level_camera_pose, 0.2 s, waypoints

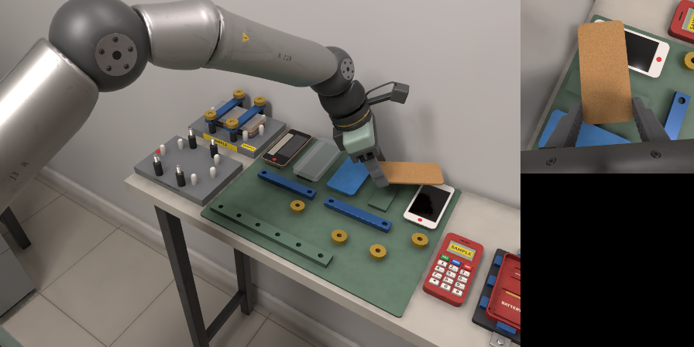R 204 531 611, 47 88 -6, -13 0 -99, 57. Base. Camera 1439, -2 66 75, 100 4 0
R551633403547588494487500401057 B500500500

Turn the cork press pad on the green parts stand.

R550632399546588506513500401049
